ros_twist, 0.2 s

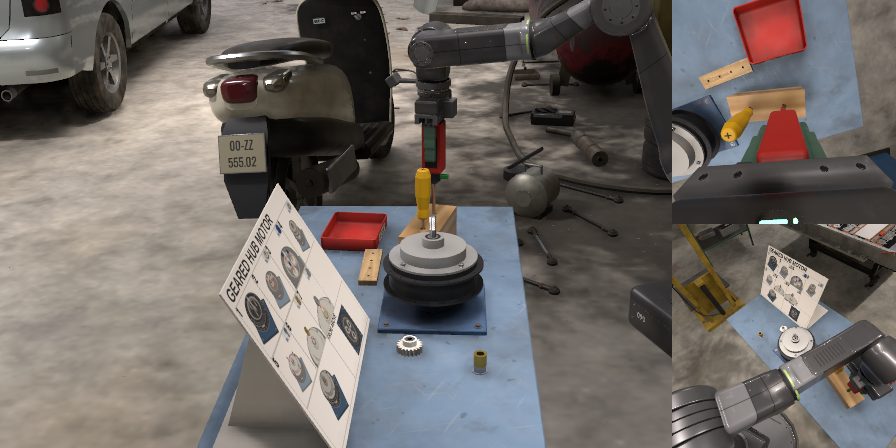R 486 -372 206, 0 0 -100, -61 -79 0, 42. Base. Camera 1152 1338 806, -24 -89 -38, -96 27 -4

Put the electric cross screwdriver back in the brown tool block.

twist: {linear: {x: 0.000, y: 0.002, z: -0.112}, angular: {x: 0.00, y: 0.00, z: 0.00}}
gripper: {position: 0.032}
cmd_vel: {linear: {x: 0.000, y: 0.000}, angular: {z: 0.00}}
